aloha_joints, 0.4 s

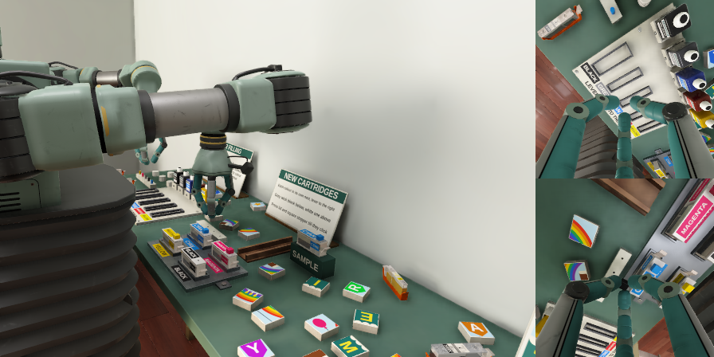R joints 97 11 -98 103 -115 98 62, 431 25 77, 0 0 -100, -100 0 0, 12, tips 0 -14 146, 12 7 147, -13 7 146. L joints 101 73 -92 118 -123 117 5, 396 384 129, 0 0 -100, 100 -2 0, 17, tips 0 16 147, 14 -8 147, -14 -9 146. Torso joints 267. Base. Camera 42 -746 390, 56 79 -26, 82 -56 5
[1.766, 1.269, -1.614, 2.055, -2.146, 2.050, 0.086, 0.12, 0.000, 0.016, 0.147, 0.014, -0.008, 0.147, -0.014, -0.009, 0.146, 1.691, 0.184, -1.710, 1.792, -2.011, 1.716, 1.074, 0.08, 0.000, -0.014, 0.146, 0.012, 0.007, 0.147, -0.013, 0.007, 0.146, 0.267, 0.000, 0.000, 0.000]

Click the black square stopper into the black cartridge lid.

[1.765, 1.270, -1.615, 2.054, -2.146, 2.049, 0.084, 0.12, 0.000, 0.016, 0.147, 0.014, -0.009, 0.146, -0.014, -0.009, 0.146, 1.698, 0.448, -1.703, 2.215, -2.075, 1.718, 1.258, 0.00, 0.000, -0.012, 0.146, 0.010, 0.006, 0.146, -0.010, 0.005, 0.145, 0.267, 0.000, 0.000, 0.000]
